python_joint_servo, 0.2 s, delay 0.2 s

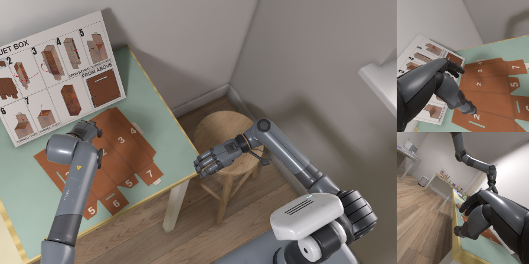R joints 1 30 -10 98 103 -77 -84, 435 -121 54, 2 61 -79, 3 79 61, 39, tips 17 19 123, 26 74 124, 6 76 124, -15 76 121. L joints 41 58 -42 99 73 -56 -6, 631 197 176, 0 0 -100, -71 71 0, 88, tips 17 5 124, 28 -99 125, 6 -99 125, -17 -99 121. Torso joints 764. Base. Camera 35 371 1482, 33 -33 -88, -50 -85 13
right.servo_j([0.011, 0.528, -0.168, 1.706, 1.805, -1.344, -1.461])
right.gripper.move(0.039)
right.move_thumb(0.017, 0.019, 0.123)
right.move_index(0.026, 0.074, 0.124)
right.move_middle(0.006, 0.076, 0.124)
right.move_ring(-0.015, 0.076, 0.121)
left.servo_j([0.707, 1.011, -0.734, 1.727, 1.268, -0.976, -0.097])
left.gripper.move(0.088)
left.move_thumb(0.017, 0.005, 0.124)
left.move_index(0.028, -0.099, 0.125)
left.move_middle(0.006, -0.099, 0.125)
left.move_ring(-0.017, -0.099, 0.121)
torso.move(0.764)
base.move(0.000, 0.000, 0.000)

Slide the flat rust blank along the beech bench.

right.servo_j([0.012, 0.528, -0.168, 1.705, 1.806, -1.344, -1.461])
right.gripper.move(0.041)
right.move_thumb(0.017, 0.017, 0.124)
right.move_index(0.026, 0.075, 0.125)
right.move_middle(0.006, 0.075, 0.124)
right.move_ring(-0.016, 0.076, 0.121)
left.servo_j([0.740, 0.853, -0.779, 1.436, 1.472, -0.976, -0.624])
left.move_thumb(0.017, 0.006, 0.123)
left.move_middle(0.006, -0.100, 0.125)
left.move_ring(-0.018, -0.100, 0.121)
base.move(0.000, 0.000, 0.001)
